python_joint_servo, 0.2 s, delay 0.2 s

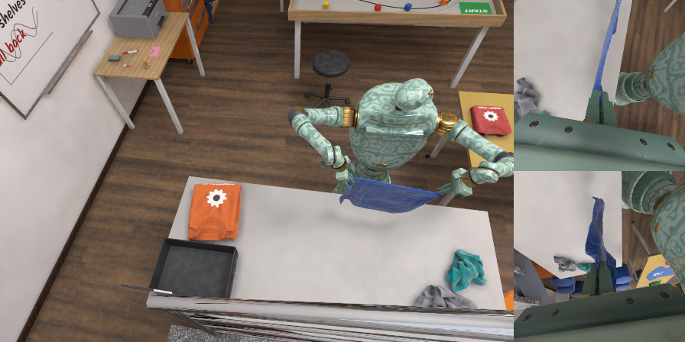R joints 147 54 -122 103 -65 88 106, 439 -204 423, 2 50 -87, -100 4 0, 3. L joints 98 49 -58 100 157 -120 10, 450 181 420, -1 -50 -87, -100 2 0, 3. Torso joints 341. Base. Camera 1248 -392 1766, -51 -16 -85, -16 98 -9
right.servo_j([2.563, 0.944, -2.133, 1.797, -1.134, 1.530, 1.850])
right.gripper.move(0.003)
left.servo_j([1.718, 0.857, -1.013, 1.744, 2.739, -2.102, 0.173])
left.gripper.move(0.003)
torso.move(0.341)
base.move(0.000, 0.000, 0.000)

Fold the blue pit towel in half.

right.servo_j([2.576, 0.958, -2.132, 1.833, -1.140, 1.530, 1.865])
right.gripper.move(0.000)
left.servo_j([1.718, 0.875, -1.015, 1.778, 2.745, -2.096, 0.187])
left.gripper.move(0.006)
